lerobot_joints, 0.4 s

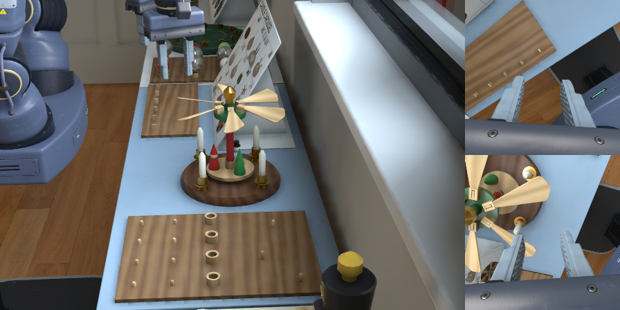R joints -20 14 -4 106 -20 66 95, 402 -166 265, 1 0 -100, -94 -33 -1, 40. L joints -27 12 1 117 -20 63 -1, 338 110 252, 0 0 -100, -65 -76 0, 40. Torso joints 505. Base. Camera 442 -1519 743, 5 90 -44, 100 -6 -1
{"right_j1.pos": -19.6, "right_j2.pos": 14.4, "right_j3.pos": -3.9, "right_j4.pos": 106.1, "right_j5.pos": -20.1, "right_j6.pos": 66.1, "right_j7.pos": 95.5, "right_grip.pos": 36, "left_j1.pos": -27.0, "left_j2.pos": 11.9, "left_j3.pos": 1.1, "left_j4.pos": 116.6, "left_j5.pos": -20.0, "left_j6.pos": 62.9, "left_j7.pos": -1.2, "left_grip.pos": 36, "t1.pos": 505.2, "forward.pos": 0.0, "left.pos": 0.0, "turn_left.pos": 0.0}

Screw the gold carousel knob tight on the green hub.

{"right_j1.pos": -19.4, "right_j2.pos": 3.0, "right_j3.pos": -0.2, "right_j4.pos": 119.6, "right_j5.pos": -20.8, "right_j6.pos": 65.6, "right_j7.pos": 72.1, "right_grip.pos": 36, "left_j1.pos": -27.0, "left_j2.pos": 12.0, "left_j3.pos": 1.1, "left_j4.pos": 116.5, "left_j5.pos": -20.0, "left_j6.pos": 62.8, "left_j7.pos": -1.2, "left_grip.pos": 36, "t1.pos": 505.1, "forward.pos": 0.0, "left.pos": -0.2, "turn_left.pos": 0.0}
